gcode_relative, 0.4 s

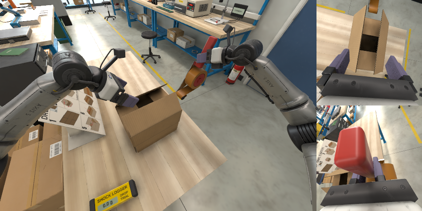R 690 -317 351, 75 46 -47, 33 -88 -34, 22. L 556 31 330, 23 -60 -77, -94 -35 0, 94. Base. Head -12 50. Camera 235 -16 623, 63 -13 -77, -21 -98 0

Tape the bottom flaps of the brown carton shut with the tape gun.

T1 G91 G1 X0.0 Y0.0 Z0.0 A0.0 B0.0 C0.0 S0.2
